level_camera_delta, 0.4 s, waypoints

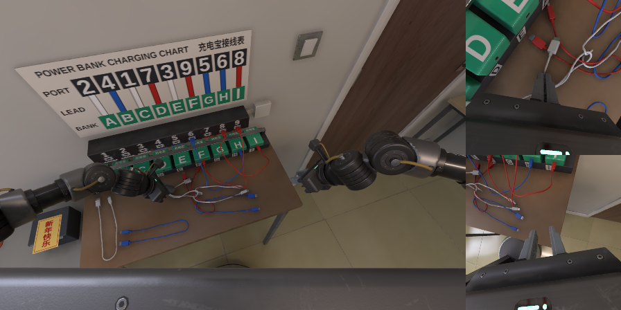R 211 608 322, -34 86 37, 73 0 68, 25. L -240 748 345, 36 88 31, 66 0 -75, 2. Base. Head 0 56. Camera 771, 0 83 56, 100 0 0

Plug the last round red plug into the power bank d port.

R500501500 L492506476500476500498 B500500500 E501500
